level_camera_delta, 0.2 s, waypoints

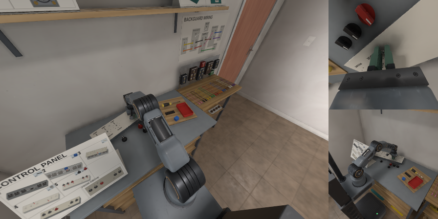R -246 677 602, -1 100 0, -94 -1 -34, 11. Base. Camera 750, 0 71 71, 100 0 0

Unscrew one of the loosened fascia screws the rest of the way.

R500500500500500500513 B500500500
